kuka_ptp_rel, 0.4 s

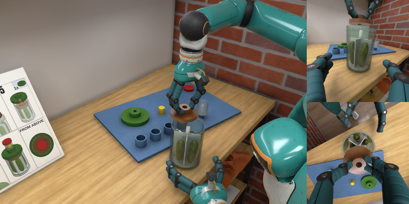R joints 83 68 -63 122 97 -92 28, 371 -191 188, 0 0 -100, 71 70 0, 24, tips 0 -20 145, 12 21 146, -12 21 146. L joints 8 25 -51 117 25 -9 82, 318 -95 62, 51 -86 -3, -86 -51 1, 122, tips 0 70 145, 12 -69 147, -12 -69 147. Torso joints 487. Base. Camera 265 471 609, 25 -81 -53, -95 -31 2

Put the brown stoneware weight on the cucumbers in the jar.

R: PTP_REL {A1 -0.81, A2 -2.37, A3 -1.03, A4 3.35, A5 -2.04, A6 1.06, A7 5.15}
R: GRIP(9.1)
L: PTP_REL {A1 0.01, A2 -0.06, A3 0.00, A4 -0.02, A5 -0.02, A6 -0.05, A7 -0.02}
L: GRIP(121.6)
